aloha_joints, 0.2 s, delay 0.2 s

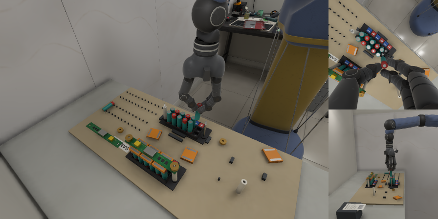R joints 101 56 -104 102 -83 5 18, 747 -415 173, 1 1 -100, -46 89 1, 2, tips 0 -14 176, 15 17 178, -15 3 175. Torso joints 712. Base. Camera 1147 -312 529, -64 -37 -67, -46 88 -5
[1.767, 0.982, -1.815, 1.788, -1.452, 0.082, 0.322, 0.02, 0.000, -0.014, 0.176, 0.015, 0.017, 0.178, -0.015, 0.003, 0.175, 0.712, 0.000, 0.000, 0.000]

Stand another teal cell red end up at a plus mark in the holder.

[1.852, 0.902, -2.071, 1.744, -1.296, 0.145, 0.302, 0.00, 0.000, -0.008, 0.174, 0.015, 0.006, 0.175, -0.015, 0.003, 0.175, 0.712, 0.000, 0.000, 0.000]
